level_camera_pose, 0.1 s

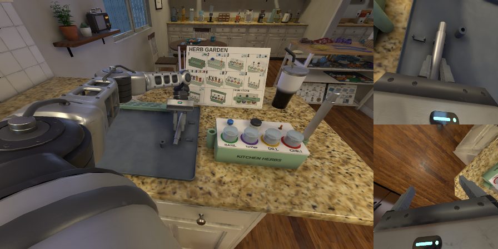R 466 99 -79, 0 100 0, -69 0 72, 110. L -33 414 470, -7 82 -57, -99 0 12, 22. Base. Head 46 40. Camera 439, 0 64 77, 100 0 0
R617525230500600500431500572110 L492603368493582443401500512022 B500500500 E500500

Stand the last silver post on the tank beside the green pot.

L492597367493582444401500512011
